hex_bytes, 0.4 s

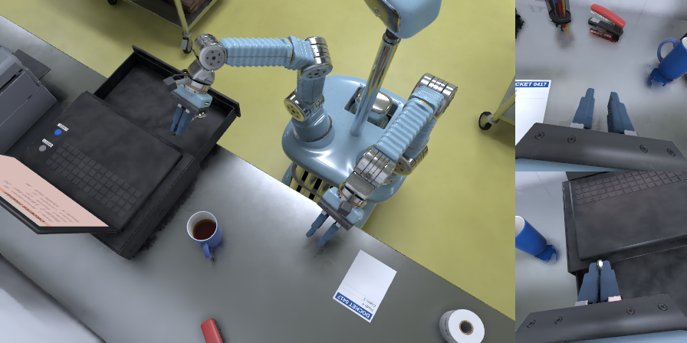R -252 907 522, -46 70 -55, -79 -3 61, 8. L 106 947 231, -55 62 -56, -71 0 70, 25. Camera 1037, -4 92 40, 100 4 0

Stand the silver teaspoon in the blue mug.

B894C0830758B59854FFF7FF7FA800800800800BCD
